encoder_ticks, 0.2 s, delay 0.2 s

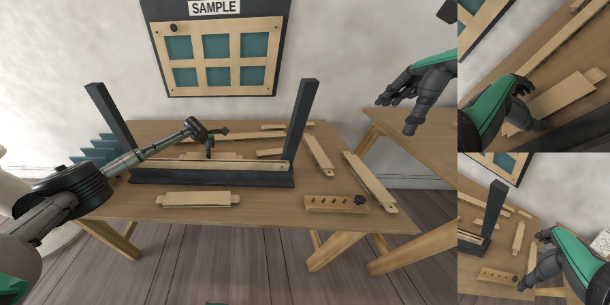R joints 106 68 -68 114 -105 85 -132, 526 -258 1101, 8 5 -100, 100 -6 7, 96, tips 15 -12 123, 21 106 124, 4 106 125, -13 107 122, -28 104 102. L joints 71 36 -65 71 41 -60 45, 689 235 792, 0 0 -100, -99 -14 0, 72, tips 15 -3 125, 21 -90 125, 4 -90 125, -12 -91 122, -28 -92 108. Torso joints 204. Base. Head 12 31. Camera 164 19 1261, 74 18 -65, 20 -98 -4
3257,2824,1277,3343,848,3015,548,96,15,-12,123,21,106,124,4,106,125,-13,107,122,-28,104,102,2857,2462,1304,2852,2514,1364,2561,72,15,-3,125,21,-90,125,4,-90,125,-12,-91,122,-28,-92,108,204,0,0,2048,2184,2400

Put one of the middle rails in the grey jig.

3257,2824,1277,3342,848,3015,548,96,15,-12,123,21,106,124,4,106,125,-13,107,122,-28,104,102,2844,2452,1301,2836,2502,1381,2566,69,15,-5,125,21,-87,125,4,-87,125,-12,-88,122,-28,-89,109,204,0,0,2048,2184,2400
